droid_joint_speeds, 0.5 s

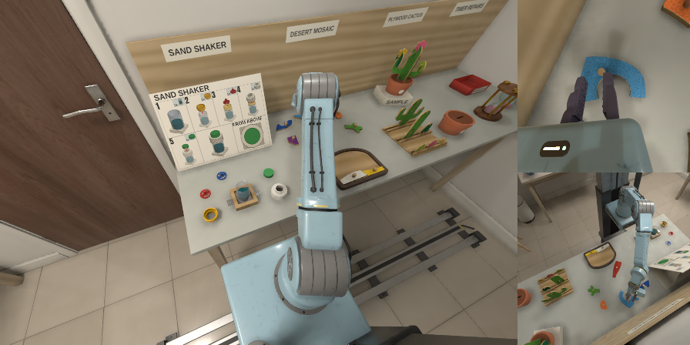R joints 24 58 -6 72 133 -18 75, 711 -393 50, 44 -53 -72, -77 -64 1, 25. Torso joints 468. Base. Camera 10 157 648, 57 -22 -79, -37 -93 0

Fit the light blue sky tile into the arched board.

[0.01, 0.04, 0.01, -0.04, 0.00, 0.00, -0.01, 0.66, 0.000, 0.000, 0.000, 0.000]
